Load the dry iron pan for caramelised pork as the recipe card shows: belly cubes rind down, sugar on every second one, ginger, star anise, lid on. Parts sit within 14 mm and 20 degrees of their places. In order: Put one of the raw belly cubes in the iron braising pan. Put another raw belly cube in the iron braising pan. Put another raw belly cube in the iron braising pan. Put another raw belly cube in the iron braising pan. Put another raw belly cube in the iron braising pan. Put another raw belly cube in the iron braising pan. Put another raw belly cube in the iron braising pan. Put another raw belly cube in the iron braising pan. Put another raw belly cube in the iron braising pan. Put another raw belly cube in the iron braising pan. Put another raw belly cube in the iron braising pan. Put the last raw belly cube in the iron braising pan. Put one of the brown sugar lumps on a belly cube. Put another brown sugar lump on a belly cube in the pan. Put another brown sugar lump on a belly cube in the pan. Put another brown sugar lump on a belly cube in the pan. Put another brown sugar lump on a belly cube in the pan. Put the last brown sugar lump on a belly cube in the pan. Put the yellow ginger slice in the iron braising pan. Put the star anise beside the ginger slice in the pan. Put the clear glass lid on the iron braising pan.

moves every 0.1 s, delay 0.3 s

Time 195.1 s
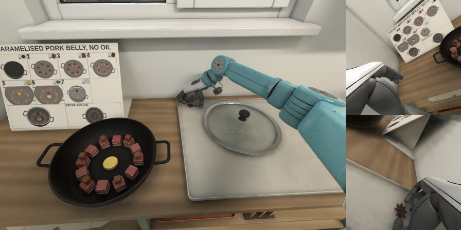C542 R520609388500600500406500534024t517520606i516574607m506544574e580558322 L398543253500600500544500410096t515512623i521394624m504394625e375545192 E474542

Ri500496500
Rt500502500i500496500
Rt500502500i500496501
Rt500499500i500500501
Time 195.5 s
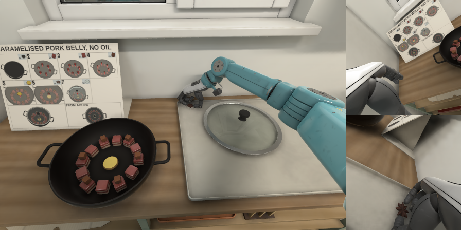C542 R520610388500600500406500535017t517524606i517568607m506544574e580559322 L398543253500600500544500410096t515512623i521394624m504394625e375545192 E474542

Rt500501499i500498499m500500499
Rt500502499m500500497
R500500500t501504499i501496499
R500495500m500500497
R500489500m500500497
R500481500t500504499i500496498m500500497
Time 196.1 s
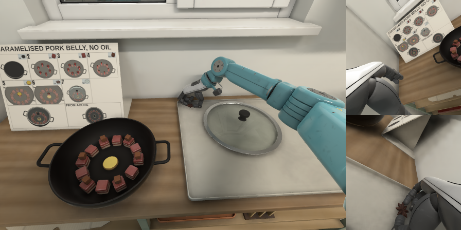C542 R520610388500600500406500535014t517526606i517566607m506544572e580559322 L398543253500600500544500410096t515512623i521394624m504394625e375546192 E474542

R499474499i501495498m500500497
R497467496t500505498i501494498m500500497
R493463492
R485461484m500500497
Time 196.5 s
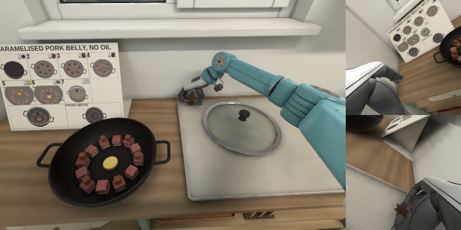C542 R520604388500600500406500534013t517527607i517566608m506544569e581557322 L398543253500600500544500410096t515512623i521394624m504394625e375545192 E474542

R476463475e505484501
R468470466
R463479459m500501498
R459488455
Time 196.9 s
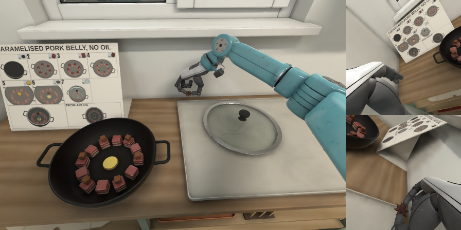C542 R515588383500600500406500535013t517527607i518566608m506544565e582552322 L398543253500600500544500410096t515512623i521394624m504394625e375545192 E474542

R458495454
R458499455
R458500455e482498505
R458500454
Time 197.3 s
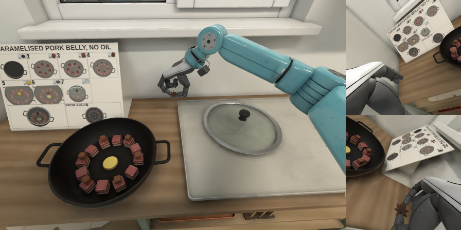C542 R499580365500600501406500535013t517527607i518566608m506545563e583548323 L399543253500600500544500410096t515512623i521394624m504394625e375545192 E474542

R458500454
R458502455
R458503455
R459505455e462500503
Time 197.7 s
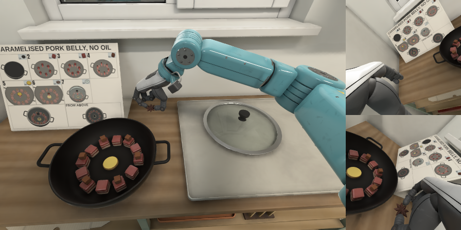C542 R481580345500600500406500535013t517527607i518566608m506545563e575548325 L398544253500600500544500410096t515512623i521394624m504394625e375546192 E474542

R461508458e462501501
R468512465e466505499
R475515473e474508497
R485516483e484508497
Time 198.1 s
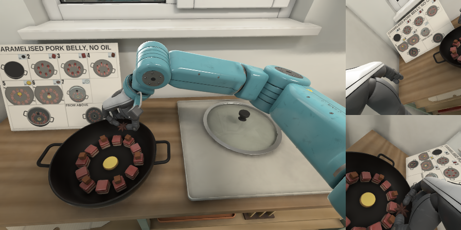C542 R464582326500600500406500534013t517527607i518566608m506545563e559549327 L398543253500600500544500410096t515512623i521394624m504394625e375546192 E474542

R493514491
R498509497
hold
hold
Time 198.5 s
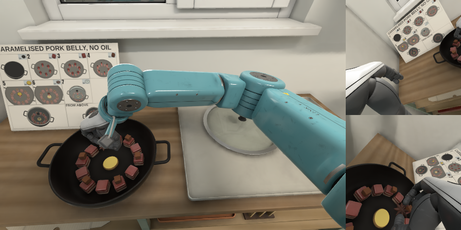C542 R455588316500600500406500535013t517527607i518566608m506545563e548551326 L398543253500600500544500410096t515512623i521394624m504394625e375545192 E474542

hold
R499508500
R499516500
R499524500
R499528501
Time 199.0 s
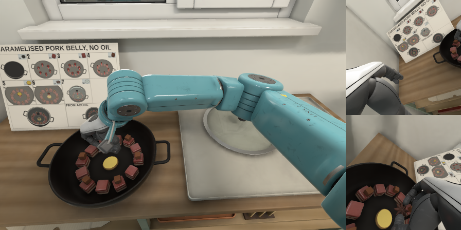C542 R454590315500600500406500534013t517527607i518566608m506545563e547552325 L398543253500600500544500410096t515512623i521394624m504394625e375546192 E474542

R500528500
R500522500
R500516500
R500511500t500503499i500495498
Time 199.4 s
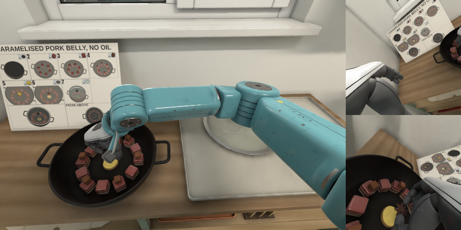C542 R454599316500600500406500534013t517527607i518566608m506545563e548558324 L398543253500600500544500410096t515512623i521394624m504394625e375546192 E474542

R500506500t500501499i500498499
R500503500t500499500i500501500
R500502500t500498500i500502500
Rt500497500i500502500
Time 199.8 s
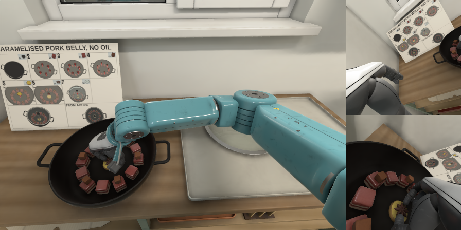C542 R454606315500600500406500534013t517527607i518566608m506545563e548562323 L398543253500600500544500410096t515512623i521394624m504394625e375546192 E474542

Rt500497500i500503500
R500499500t499496500i499505500m500500502
R500492500t499498500i499505500m500499505
R500483500m500500506
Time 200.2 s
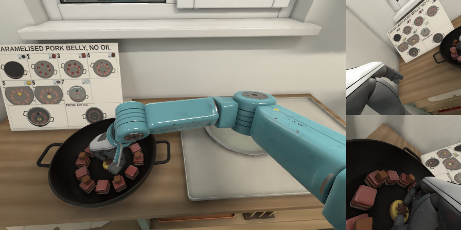C542 R454607315500600500406500534016t517525607i517568608m506545563e548562323 L398543253500600500544500410096t515512623i521394624m504394625e375546192 E474542

R500471500i500501500m500500506e498482505
R500462500i500499500m500500506e498476505
R500461500m500499505
R500467500
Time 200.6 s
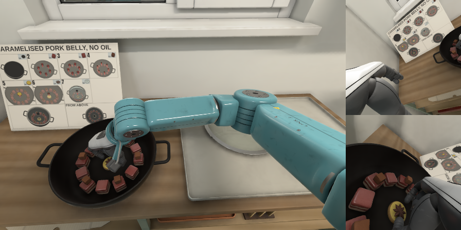C542 R454604315500600500406500534021t516522607i516573608m506544567e548561324 L398543253500600500544500410096t515512623i521394624m504394625e375545192 E474542

R500477500
R500485500
R500492500
hold
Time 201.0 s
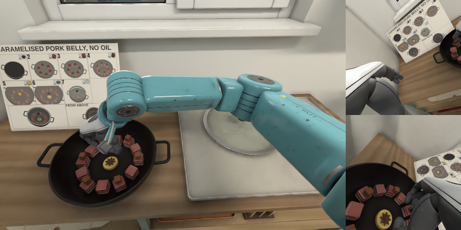C542 R454589316500600500406500534021t516522607i517572608m506544574e547552326 L398544253500600500544500410096t515512623i521394624m504394625e375546192 E474542

R500500500
hold
hold
Rt500499501i500501502m500500501
Rt501495508i500508510m499501512
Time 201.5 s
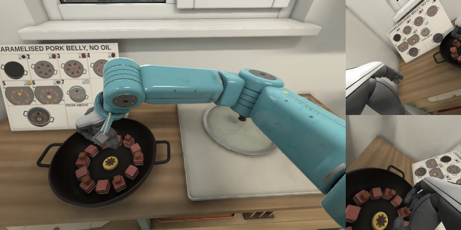C542 R454584315500600500406500534021t516522607i517572608m506543574e546550326 L398544253500600500544500410096t515512623i521394624m504394625e375546192 E474542

Rt501484516i501521516m498511532
Rt501474515i503527513m498540546
Rt498472508i504521506m499559537
Rt500483502i504509501m500543519
Rt498493499i502505499m501525502
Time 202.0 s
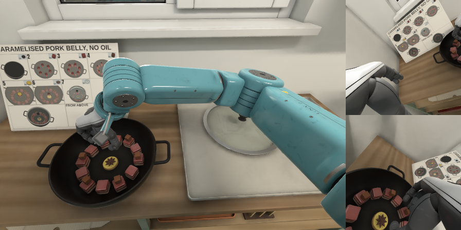C542 R454585315500600500406500534041t517512619i517588622m505548597e546550326 L398544253500600500544500410096t515512623i521394624m504394625e375546192 E474542

Rt499497499i501503499m500511499
hold
R500498501t499507501i500493501m500495500
R503491501t500513501i500487501m500487500
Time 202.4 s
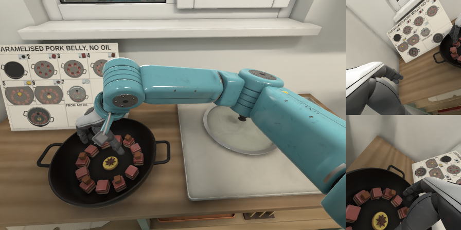C542 R454585315500600500406500534096t516490624i521604625m504600625e546550326 L398544253500600500544500410096t515512623i521394624m504394625e375546192 E474542

R510486504t500516501i500485501m500487500
R529489511t500512500i500488500m500488500
R547495518500499500500t500512500i500488500m500488500
R557499521t500507500i500489500m500488500e560500499
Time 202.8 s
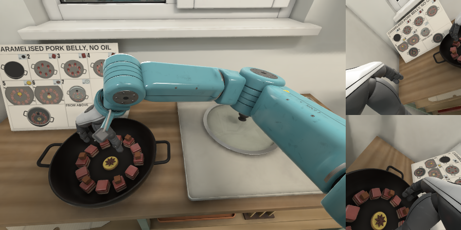C542 R455582316500600500406500534082t515498624i521595625m504595625e547549326 L398544253500600500544500410096t515512623i521394624m504394625e375546192 E474542

R560499522t500506500i500495500m500495500e563498493
R560499522t500504500i500497500m500496500e562498488
R561498522499499500500t500504500e560497482
R561499522t500501500i500498500m500499500
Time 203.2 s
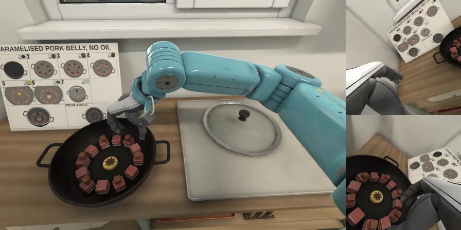C542 R475580323500600500406499534055t515511624i521580625m504581625e565548326 L398543253500600500544500410096t515512623i521394624m504394625e375545192 E474542

R560498523500499499500t500505500i500495500m500498500
R560499522500499499500t500501500i500499500m500499500
R560499523
R560499523
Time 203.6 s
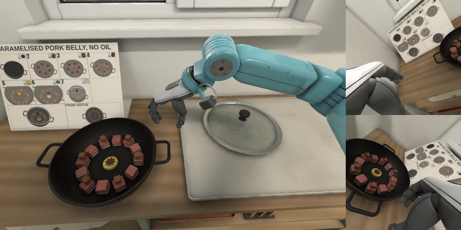C542 R501579333499600500405499533049t515514624i521578625m504579625e591547319 L399543253500600500544500410096t515512623i521394624m504394625e375545192 E474542

R560499523500499499500
R560499522
R560499522
R560500522500499500500
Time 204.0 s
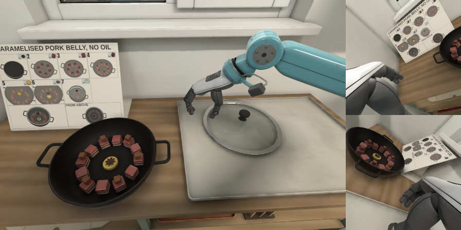C542 R526578343500600500405500532047t515515624i521578625m504578625e610545306 L398543253500600500544500410096t515512623i521394624m504394625e375545192 E474542

R557500522
R550501519
R540502515
R528504510
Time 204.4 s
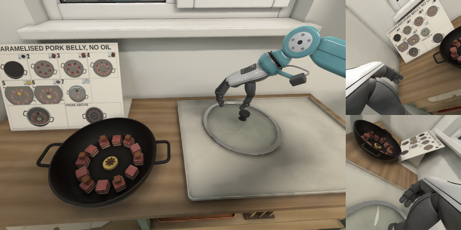C542 R552578353499600500405499531047t515515624i521578625m504578625e620541295 L399543253500600500544500410096t515512623i521394624m504394625e375545192 E474542

R518504507
R508502503
R502501501
hold
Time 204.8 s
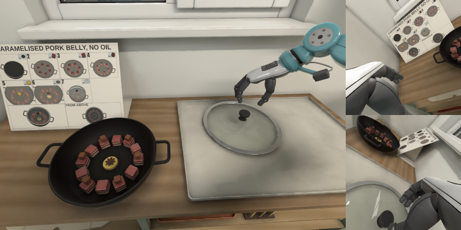C542 R567579359499600500405499530047t515515624i521578625m504578625e622540291 L398543253500600500544500410096t515512623i521394624m504394625e375545192 E474542

hold
R497509500
R494519499
R493526499
R494527499t500502500i500497500m500498500
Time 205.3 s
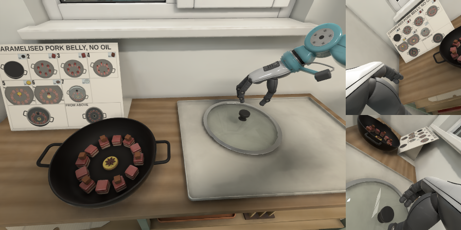C542 R568580359500600500405500530047t515515624i521578625m504578625e623540291 L399543253500600500544500410096t515512623i521394624m504394625e375545192 E474542

R497523499t500505500i500495500m500495500
R499516500i500495500
R500508500t500504500i500495500m500495500
Rt500504500i500495500m500495500
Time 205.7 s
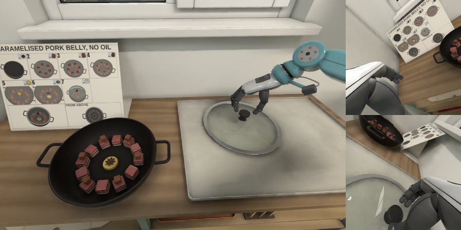C542 R566590359500600500405500530045t515516624i521576625m504577625e622541292 L399543253500600500544500410096t515512623i521394624m504394625e375545192 E474542

Rt500504500i500495500m500495500
Rt500499500i500497500m500495500
Ri501500500m500495500
Rt500502499i500498499m499500500
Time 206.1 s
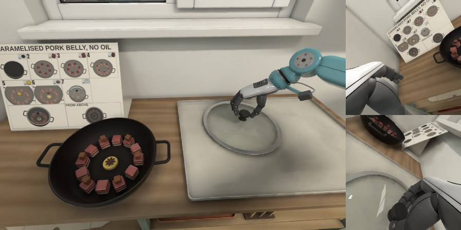C542 R566593359500600500405500530035t516520625i521570626m504570625e622541292 L399543253500600500544500410096t515512623i521394624m504394625e375545192 E474542

Rt500512498i500493498m500499499
Rt501518496i499488497m500496498
R500495500m500495498
R500489500
R500481500t501516496i500488497m500494498
R500475500t501519496i500486497
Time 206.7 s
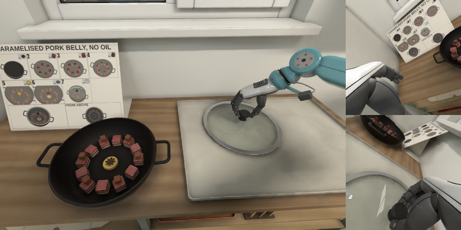C542 R566593359500600500405500530031t515522624i521569625m504568625e622541292 L399543253500600500544500410096t515512623i521394624m504394625e375545192 E474542

R498467500500499500500t501521495i500485496m501493498
R496463499t502522495i499485496
R488460495t502522494
R478461491500499500500
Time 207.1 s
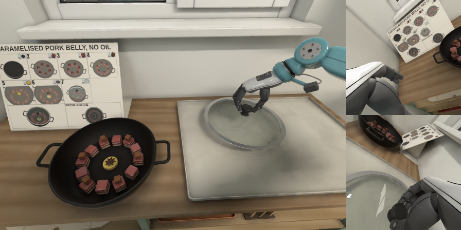C542 R566586359500600500405500530030t515522624i522569626m504567625e622541291 L398543253500600500544500410096t515512623i521394624m504394625e375545192 E474542

R466470487500498500500e492499514
R457481484500497500500e490499515
R452490482500496500500
R451496481500496500500
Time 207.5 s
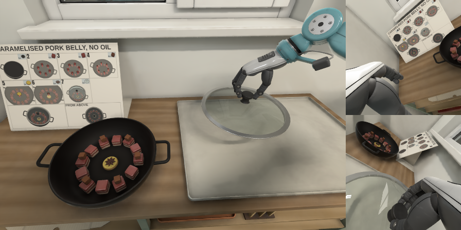C542 R559570356500600500404500529030t515523624i521568626m504567625e621541294 L398543253500600500544500410096t515512623i521394624m504394625e375545192 E474542

R451499481500497500500
R451499481500497501500
R450498481500497501500
R450498481500497500500
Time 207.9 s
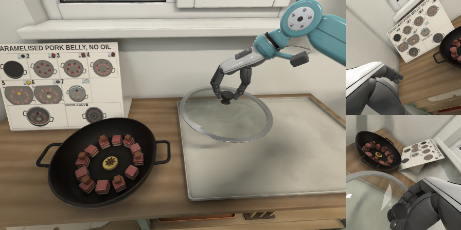C542 R539567348501600500403501524030t515523624i521568626m504567625e615541301 L399543253500600500544500410096t515512623i521394624m504394625e375545192 E474542

R451498480500496500500
R451499480500496501500e468500522
R451499481500497501500e466498521
R451498481500497500500e462499521
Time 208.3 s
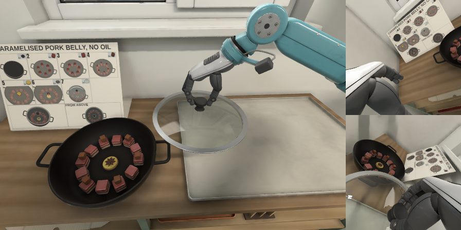C542 R518567340501600500402501519030t515523624i521568626m504567625e605543311 L399543253500600500544500410096t515512623i521394624m504394625e375545192 E474542

R451499481500496500500e457500520
R451498481500497501500e458498516
R451498481500497501500e455497514
R451498481500497500500e454497511
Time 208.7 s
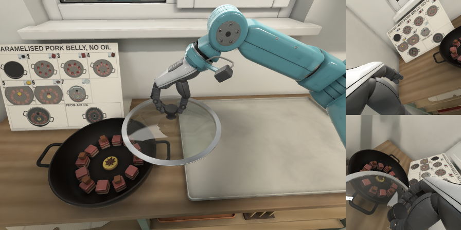C542 R497567332501600500401501514030t515523624i521568626m504567625e590543320 L398543253500600500544500410096t515512623i521394624m504394625e375545192 E474542

R453499482500497500500e455497508
R456498483500497501500e459497504
R462499485500497501500e463498502
R467499487e468497500
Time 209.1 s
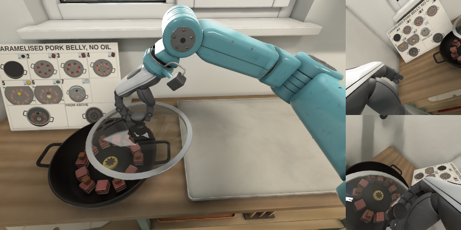C542 R476568324501600500400501510030t515523624i521568626m504567625e570542326 L399543253500600500544500410096t515512623i521394624m504394625e375546192 E474542

R474500490501498500500e474498499
R479500491t503522494e480499498
R485501493500499501500e486500498
R490502496500499501500e492500499
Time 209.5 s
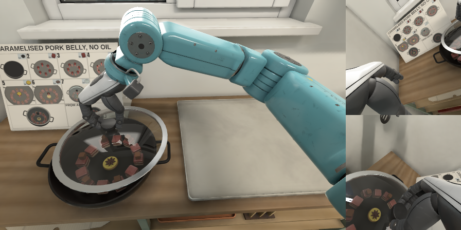C542 R460568317500600500400500506030t515523624i521569626m504567625e554541327 L399543253500600500544500410096t515512623i521394624m504394625e375545192 E474542

hold
hold
hold
hold
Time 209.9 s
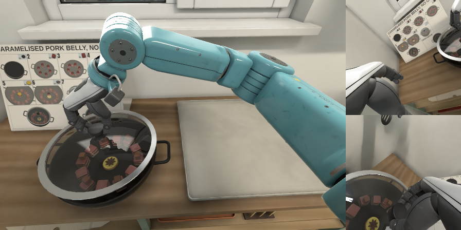C542 R454569315500600500400500504030t516523624i521569626m504567625e547541326 L398543253500600500544500410096t515512623i521394624m504394625e375545192 E474542

hold
R500501500
R500504500
R500508499
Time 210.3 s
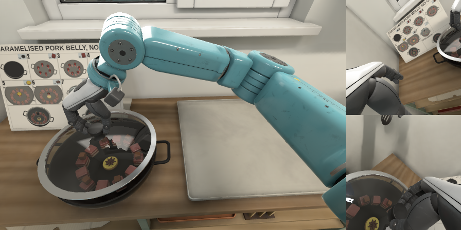C542 R454569315500600500400500504030t516523624i521569626m504567625e547541326 L398543253500600500544500410096t515512623i521394624m504394625e375545192 E474542

R499510499
R499510500
R500508500
R500507500
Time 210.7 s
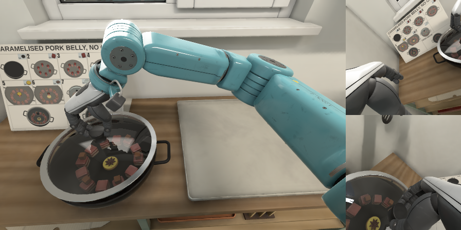C542 R454572315500600500400500504030t516523624i521569626m504567625e547542326 L398543253500600500544500410096t515512623i521394624m504394625e375545192 E474542

R500505500
R500503500
R500502499
R500501499
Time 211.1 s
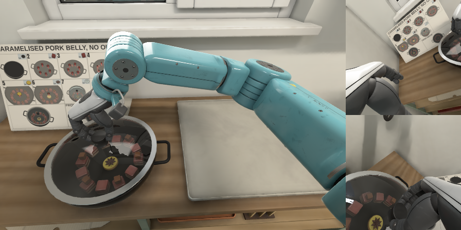C542 R454576315500600500400500504030t516523624i521569626m504567625e548545326 L398543253500600500544500410096t515512623i521394624m504394625e375545192 E474542

R500501500
R500501500
R500501500
hold
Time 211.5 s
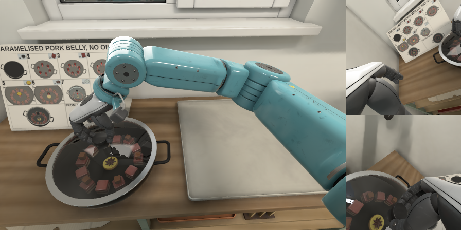C542 R454578315500600500400500504030t516523624i521569626m504567625e548546326 L398543253500600500544500410096t515512623i521394624m504394625e375545192 E474542

hold
R500500500t501511498i499492498m500497499
Rt501500500i500499500m500499500
Rt500499500i500501500m500501500
Rt500499500i500502500m500502500
Rt500499500i500502500m500503500
R501499500t500498500i500503500m500503500
R500493500t500492500i500508500m500509500
R500484500t500494500m500509500
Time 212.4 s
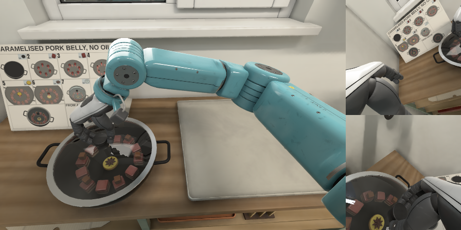C542 R454579315500600500400500504035t516520625i521571626m504569625e548547326 L398543253500600500544500410096t515512623i521394624m504394625e375545192 E474542

R502473500
R507465501500499500500t500501500i500501500m500501500
R520462504500496500500t500496500i500505500m500505500
R534464507500494500500t500490500i500510500m500510500e526483502
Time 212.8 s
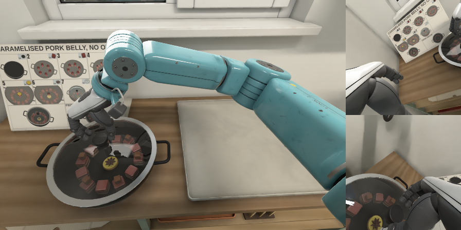C542 R454574315500600500400500504049t515514625i521578626m504578625e547545326 L398543253500600500544500410096t515512623i521394624m504394625e375545192 E474542

R545472510500493499500m500510500e537489501
R550480511500492499500e540495499
R546487509499492500500
R539491508499493500500
